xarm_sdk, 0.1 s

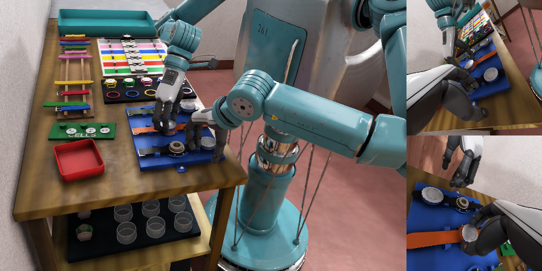R 416 -31 840, 0 1 -100, 79 61 0, 43, tips 15 18 124, 24 76 126, 6 76 125. L 402 129 857, 0 0 -100, -19 98 0, 50, tips 15 -14 125, 24 -79 125, 6 -79 126. Base. Camera 735 593 1297, -47 -67 -57, -86 51 11
right.set_servo_cartesian([415.6, -30.6, 839.6, 179.8, -0.3, 127.4])
right.set_gripper_position(380)
right.move_thumb(15.4, 18.1, 124.1)
right.move_index(24.1, 75.8, 125.6)
right.move_middle(6.3, 76.3, 125.2)
left.set_servo_cartesian([402.0, 129.2, 857.5, -179.9, 0.0, -169.3])
left.set_gripper_position(439)
left.move_thumb(15.5, -14.1, 124.6)
left.move_index(24.2, -78.7, 125.4)
left.move_middle(6.2, -78.7, 125.5)
base.move(0.0, 0.0, 0.0)

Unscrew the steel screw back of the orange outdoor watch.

right.set_servo_cartesian([415.8, -30.6, 838.9, 179.9, -0.1, 126.2])
right.set_gripper_position(220)
right.move_thumb(15.3, 20.8, 124.1)
right.move_index(24.1, 70.4, 125.6)
right.move_middle(6.3, 71.4, 125.2)
left.set_servo_cartesian([402.0, 128.9, 857.5, -179.9, 0.0, -169.3])
left.set_gripper_position(442)
left.move_thumb(15.5, -14.2, 124.6)
left.move_index(24.2, -78.9, 125.4)
left.move_middle(6.2, -79.3, 125.5)
